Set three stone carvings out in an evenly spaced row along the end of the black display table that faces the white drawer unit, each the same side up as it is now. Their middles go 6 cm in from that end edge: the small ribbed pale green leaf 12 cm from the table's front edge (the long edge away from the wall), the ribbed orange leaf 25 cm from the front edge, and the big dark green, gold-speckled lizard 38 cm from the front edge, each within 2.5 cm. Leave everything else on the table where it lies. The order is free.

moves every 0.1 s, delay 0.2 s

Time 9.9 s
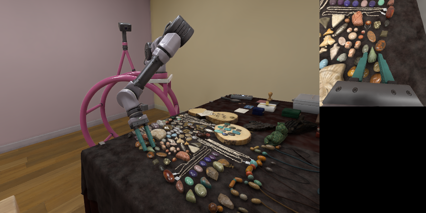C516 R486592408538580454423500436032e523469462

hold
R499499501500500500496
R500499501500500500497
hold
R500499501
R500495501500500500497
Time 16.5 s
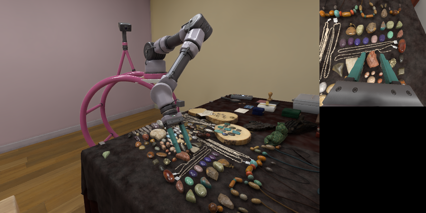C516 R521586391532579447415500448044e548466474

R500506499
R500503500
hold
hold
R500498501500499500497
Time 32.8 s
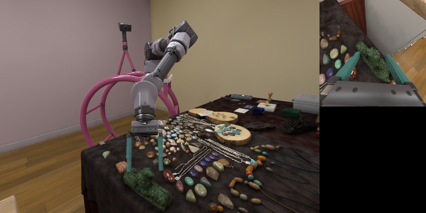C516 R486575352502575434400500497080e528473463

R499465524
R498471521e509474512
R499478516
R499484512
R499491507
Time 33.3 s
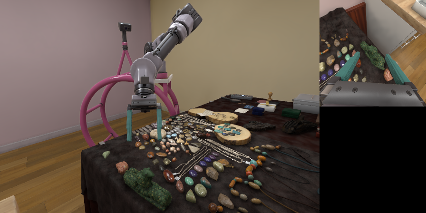C516 R486557364502575434400500497080e534454470

hold
hold
hold
hold
hold
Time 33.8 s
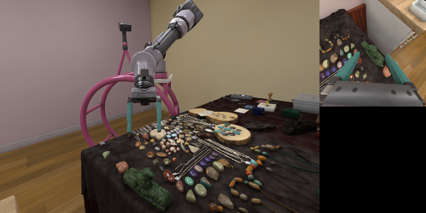C516 R486553367502575434400500497080e535450472

hold
hold
hold
hold
hold
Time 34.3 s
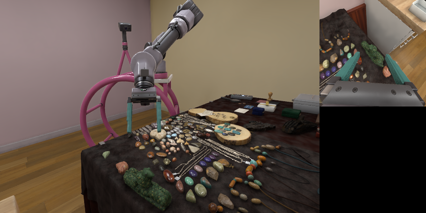C516 R486554367502575434400500497080e535451472

done
